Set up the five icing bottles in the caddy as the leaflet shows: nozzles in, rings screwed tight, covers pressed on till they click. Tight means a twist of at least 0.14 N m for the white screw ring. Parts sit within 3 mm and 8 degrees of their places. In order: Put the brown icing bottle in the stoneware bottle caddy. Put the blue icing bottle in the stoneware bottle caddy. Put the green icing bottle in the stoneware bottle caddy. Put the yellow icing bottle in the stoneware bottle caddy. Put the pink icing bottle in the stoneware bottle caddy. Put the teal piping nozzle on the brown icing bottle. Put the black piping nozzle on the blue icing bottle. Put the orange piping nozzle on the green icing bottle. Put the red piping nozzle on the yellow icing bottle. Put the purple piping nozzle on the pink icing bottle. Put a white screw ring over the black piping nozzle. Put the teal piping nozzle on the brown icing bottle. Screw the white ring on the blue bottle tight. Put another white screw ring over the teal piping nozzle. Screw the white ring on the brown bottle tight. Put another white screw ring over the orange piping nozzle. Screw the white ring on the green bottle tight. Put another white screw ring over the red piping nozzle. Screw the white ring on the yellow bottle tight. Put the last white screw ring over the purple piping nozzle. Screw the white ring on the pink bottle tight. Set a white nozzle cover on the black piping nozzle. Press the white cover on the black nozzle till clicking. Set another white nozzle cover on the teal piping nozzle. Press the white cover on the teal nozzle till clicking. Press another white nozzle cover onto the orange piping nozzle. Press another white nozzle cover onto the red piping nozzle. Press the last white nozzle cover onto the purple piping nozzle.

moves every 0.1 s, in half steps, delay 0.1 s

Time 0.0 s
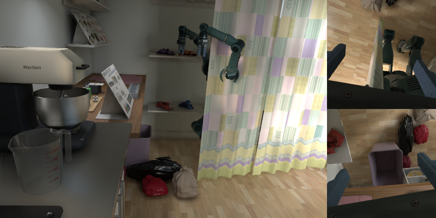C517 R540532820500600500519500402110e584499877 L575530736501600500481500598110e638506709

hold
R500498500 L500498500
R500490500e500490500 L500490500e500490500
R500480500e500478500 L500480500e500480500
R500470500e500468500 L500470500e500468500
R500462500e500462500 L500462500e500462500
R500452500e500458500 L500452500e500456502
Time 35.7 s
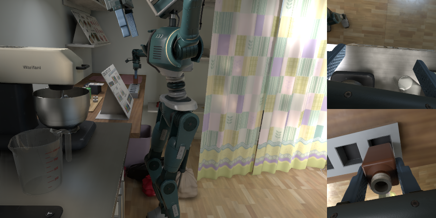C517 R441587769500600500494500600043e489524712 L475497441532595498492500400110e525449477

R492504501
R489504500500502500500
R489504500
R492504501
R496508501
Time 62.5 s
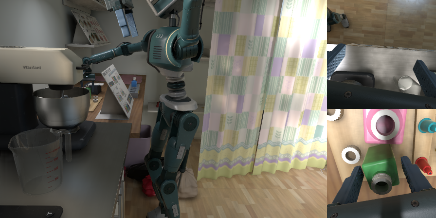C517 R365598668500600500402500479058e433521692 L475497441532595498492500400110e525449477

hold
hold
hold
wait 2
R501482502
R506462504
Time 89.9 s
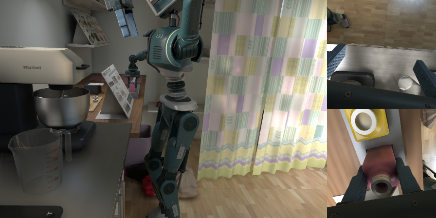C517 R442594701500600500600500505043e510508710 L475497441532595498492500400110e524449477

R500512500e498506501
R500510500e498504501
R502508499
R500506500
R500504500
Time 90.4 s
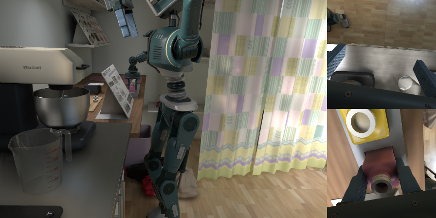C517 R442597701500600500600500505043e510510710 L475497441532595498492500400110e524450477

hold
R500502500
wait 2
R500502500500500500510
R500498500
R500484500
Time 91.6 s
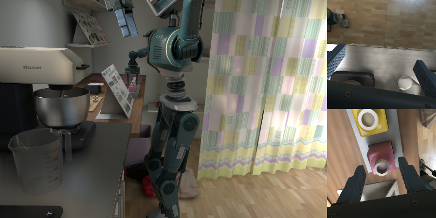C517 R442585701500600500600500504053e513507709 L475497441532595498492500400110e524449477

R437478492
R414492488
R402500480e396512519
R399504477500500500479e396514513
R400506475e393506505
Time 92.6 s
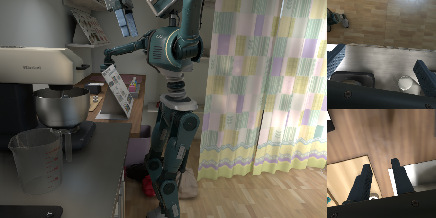C517 R396584690500600500600500505032e468509712 L475497441532595498492500400110e524449477

R408516452
R411516449
R415516447
R416516445e413500442
R419518439
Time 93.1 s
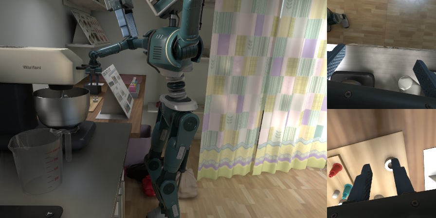C517 R372588676500600500600500505032e442509701 L475497441532595498492500400110e524449477

R418516438
R426518437
R431516439
R443514447
R455512455
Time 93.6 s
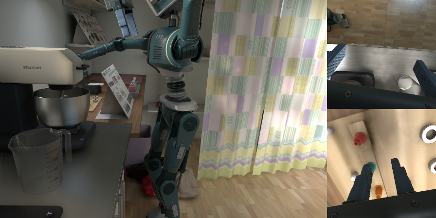C517 R352592660500600500600500505032e422512681 L475497441532595498492500400110e524449477

R469508469
R481504479
hold
R497500499
hold
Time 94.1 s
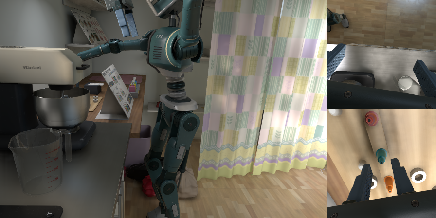C517 R347594654500600500600500505032e416515671 L475497441532595498492500400110e524449477

hold
R500516500
R502530499
R501544497
R500550500
R500544500
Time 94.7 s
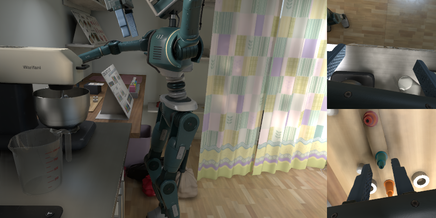C517 R347599654500600500600500505032e416518669 L475497441532595498492500400110e524450477

R500528500
R500512500500500500500
hold
hold
R500500500500500500476
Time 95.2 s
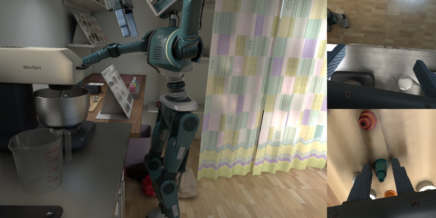C517 R347606654500600500600500505032e415522666 L475497441532595498492500400110e524450477

hold
hold
hold
hold
hold
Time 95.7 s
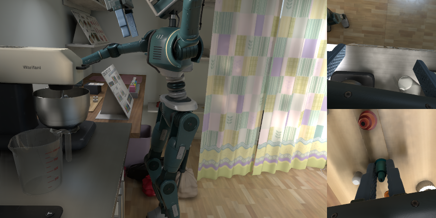C517 R347606654500600500600500505017e415522666 L475497441532595498492500400110e524450477

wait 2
R501484502
R505468507
R520458524
R538460548
R551466566
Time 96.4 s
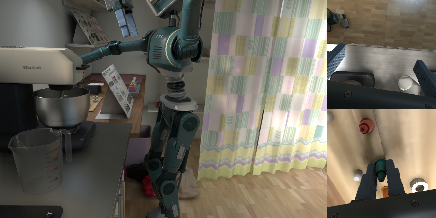C517 R349599658500600500600500505017e417518672 L475497441532595498492500400110e524450477

R559470576
R563472579
R565474578
R565476580
R563480580
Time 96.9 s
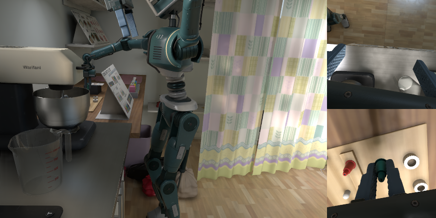C517 R365592677499600500600501505017e432511693 L475497441532595498492500400110e524450477

R562480581
R563482580
R563482580
R563482579
R563484580
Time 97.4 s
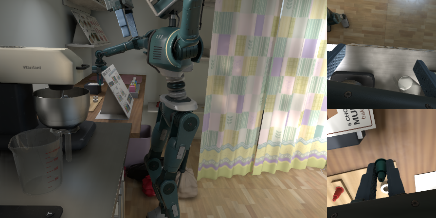C517 R382586699499600500600501505017e452509706 L475497441532595498492500400110e524450477

R563486580
R564486582e570502520 Le500498500
R563486580e569504516
R562486581e565504511
R564486582
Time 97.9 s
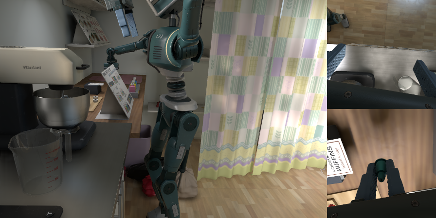C517 R400583720500600500600500505017e470509712 L475497441532595498492500400110e524449477

R563488580
R564488582
R562488583e541502501
R562490583e539504500
R563492580e532502500
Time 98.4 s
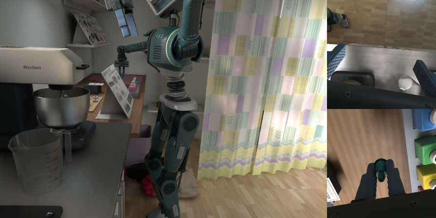C517 R417579741500600499600500505017e484509714 L475497441532595498492500400110e524449477

R564494582e525502499 Le497506503
R561494579e516502498
R559496574e510500498
R550502562e504502499
R539504551e497504499
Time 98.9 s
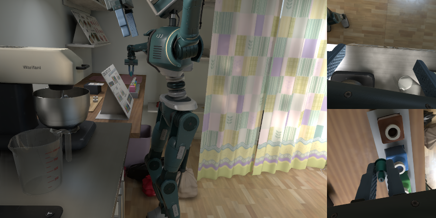C517 R433578761500600499600500505017e489509714 L475497441532595498492500400110e524449477

R525506536e497508497
R514508520502500499500
R505508509
hold
R500500500
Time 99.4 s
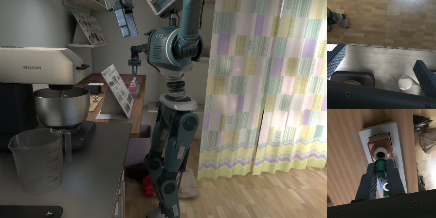C517 R438579768500600500600500505017e488511714 L475497441532595498492500400110e524449477

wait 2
R500502504
R499504509
R499506509
R499506509
R500508506
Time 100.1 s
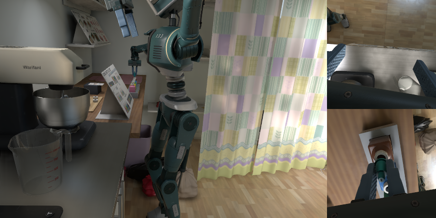C517 R438580769500600500600500504017e487511714 L475497441532595498492500400110e524449477

R499510503
R500510500
R500510500
R500510500
R500508500
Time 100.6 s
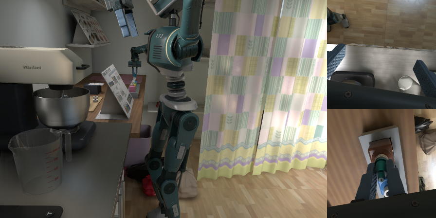C517 R438583770500600500600500505017e485512714 L475497441532595498492500400110e524449477

R500506500
R500506500
R500508500
hold
R500502500
hold
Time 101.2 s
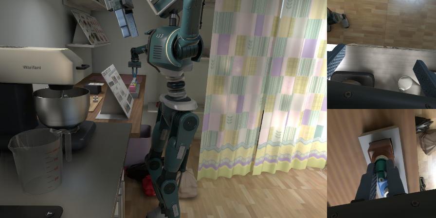C517 R438583770500600500600500505017e485512714 L475497441532595498492500400110e524449477

hold
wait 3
R498502501500500500511
R498498501
R498484501
R498464501
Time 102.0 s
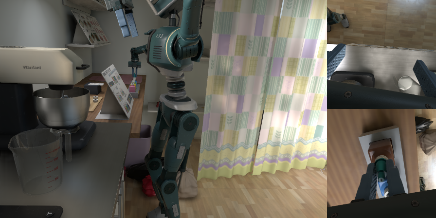C517 R438583770500600500600500505017e485512714 L475497441532595498492500400110e524449477

R495450493
R491446482
R475456458
R459470434
R446484416e515494501
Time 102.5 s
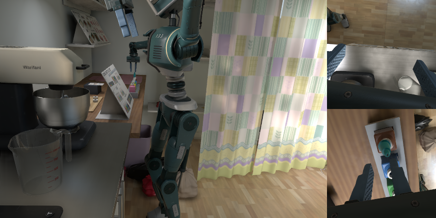C517 R434571764500600500600500505028e488507714 L475497441532595498492500400110e524449477

R444494410e506502500
R443500408
R445504408498500501500
R446506405
R446508405
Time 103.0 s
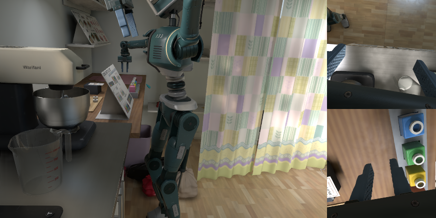C517 R419570741500600500600500504028e489506714 L475497441532595498492500400110e524449477

R446510405e468504502
R447510407e461508500
R447512407e454504498
R449512406498500501505e449502496
R450514406e447502495
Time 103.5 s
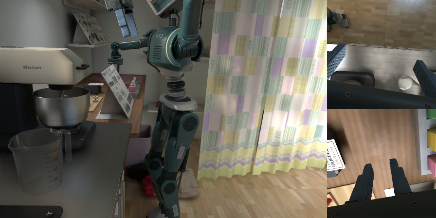C517 R405573716500600500600500505028e480506714 L475497441532595498492500400110e524449477

R451514407e443504490
R451514407
R450514406
R452514405
R452516405
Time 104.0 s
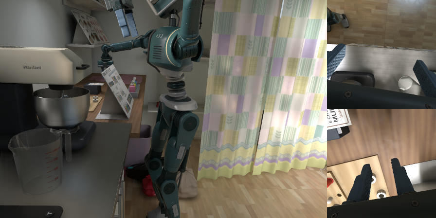C517 R391577692500600500600500504033e465507711 L475497441532595498492500400110e524449477

R452516405
R452516405
R454518404
R457518405e427504455
R456516403500500500500e426500447
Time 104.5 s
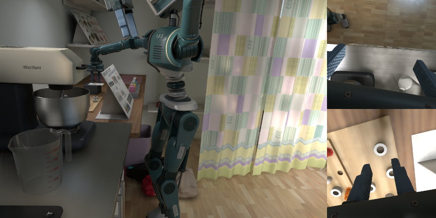C517 R379581667500600500600500504033e445509703 L475497441532595498492500400110e524449477

R454516404e427506440
R456518403
R459520405
R459518405
R459518405
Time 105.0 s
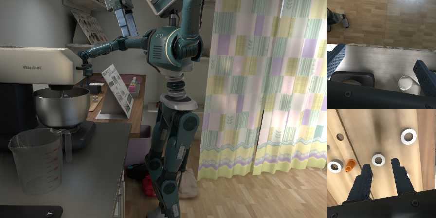C517 R368586644500600500600500504033e426511687 L475497441532595498492500400110e524449477

R458518403
R458518403
R461520406
R464518409
R470516422
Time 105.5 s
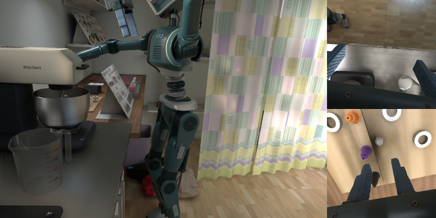C517 R356591616500600500600500504033e413516664 L475497441532595497492500400110e524449477

R476512438
R481508458
R487504473
R495502487
R499502496
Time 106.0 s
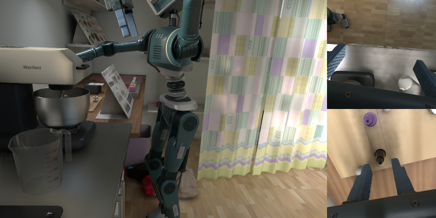C517 R351593604500600500600500504033e409519647 L475497441532595498492500400110e524449477

hold
hold
hold
hold
R500514500
R498530501
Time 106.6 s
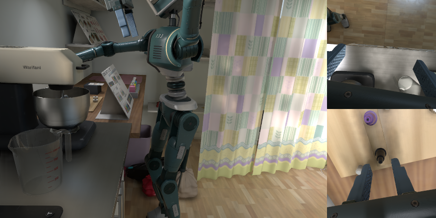C517 R351594603500600500600500504033e409519646 L475497441532595498492500400110e524449477

R498546501
R498550501
R500542500
R500528500
hold
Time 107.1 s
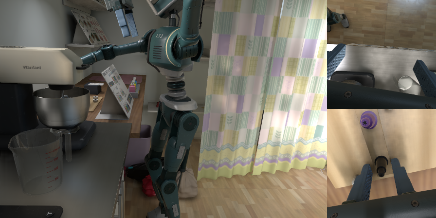C517 R351604603500600500600500504033e410525643 L475497441532595498492500400110e524449477

R500504500
hold
R500500500500500500476
hold
hold
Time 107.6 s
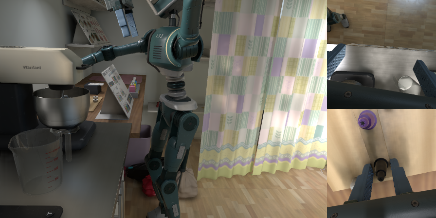C517 R351606603500600500600500504025e410526642 L475497441532595498492500400110e524449477

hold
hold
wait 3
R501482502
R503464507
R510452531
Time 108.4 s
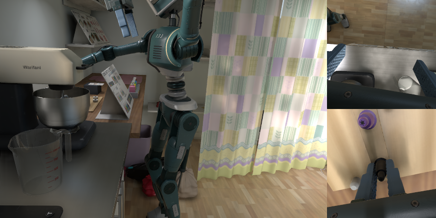C517 R351605603500600500600500505017e410525643 L475497441532595498492500400110e524449477

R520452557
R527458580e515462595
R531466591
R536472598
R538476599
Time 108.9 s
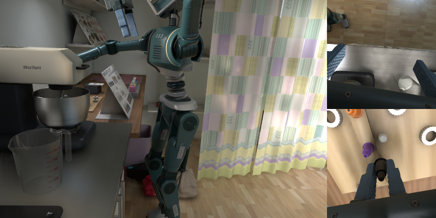C517 R356593619499600500600501504018e413516663 L475497441532595498492500400110e524449477

R540480598
R540482596
R542484597
R542486597
R544488597
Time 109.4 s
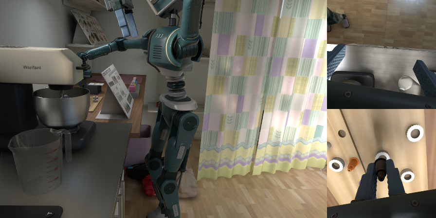C517 R367588644499600500600501504017e426512686 L475497441532595498492500400110e524449477

R546488596
R548490595
R550490594
R551492594
R551492592
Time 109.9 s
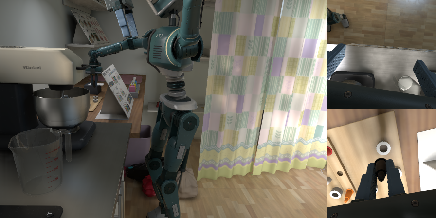C517 R379585670499600500600501505017e444509702 L475497441532595498492500400110e524449477

R553492591
R555492592
R557492592
R556494590e573496523
R558494589e574498519
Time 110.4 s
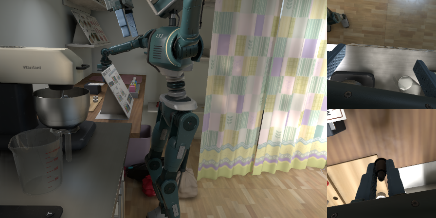C517 R394583694500600500600500505017e464506711 L475497441532595498492500400110e524449477

R560494588e569496512
R562494588e566494509
R562496588e564496505
R564496587e561496502
R565496584e556496500
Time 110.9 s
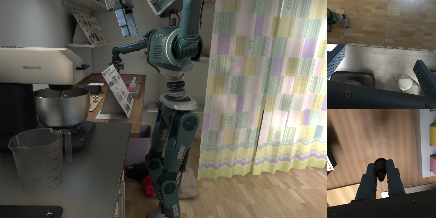C517 R408581715500600500600500505017e482505714 L475497441532595498492500400110e524449477

R566496582e551494498
R567496583e548496496
R565496580e545502495
R564498576
R557498564
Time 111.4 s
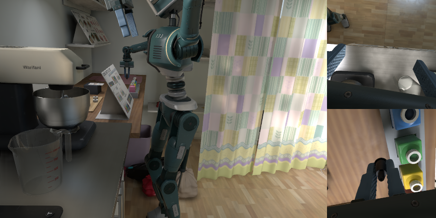C517 R428580739500600499600500505017e495505713 L475497441532595498492500400110e524448477

R546498551
R531498535
R519500522
R511500511
hold
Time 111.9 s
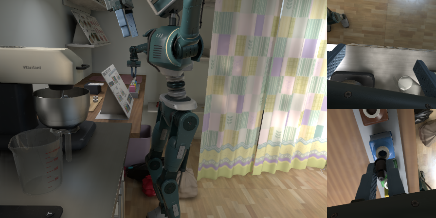C517 R439579750500600499600500505017e500504712 L475497441532595498492500400110e525448477

hold
hold
R498502501
R498504505
R498506507
R498508507
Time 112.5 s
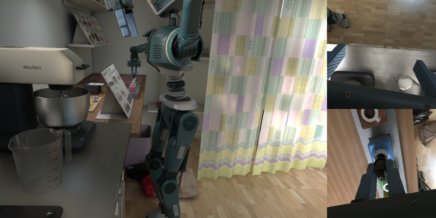C517 R439580751500600500600500505017e500504712 L475497441532595498492500400110e525448477

R500508504
R499510503
R500510500
R499510498501500502500
R500510500
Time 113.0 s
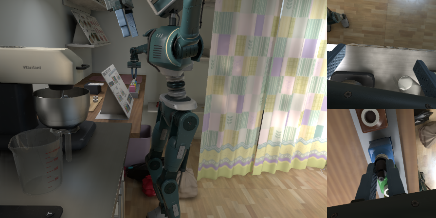C517 R439582752500600500600500505017e498505713 L475497441532595498492500400110e525448477

R500508500
R500506500
R500508500
hold
R498502501
hold
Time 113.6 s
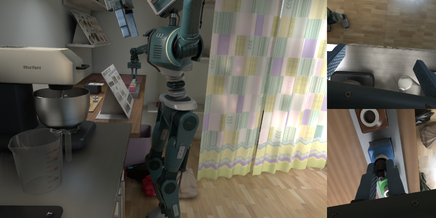C517 R439583752499600500600501504017e499505713 L475497441532595498492500400110e525448477

hold
R500502500
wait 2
R498502501500500500511
R498498501
R498482501
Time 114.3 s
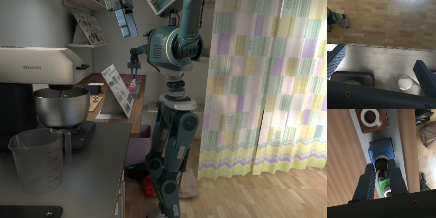C517 R439583752500600500600500505026e499505713 L475497441532595498492500400110e525448477

R499462498
R497448493500498500500
R486444482500496500500
R469456458500490500500
R451472435500484500500e488496502
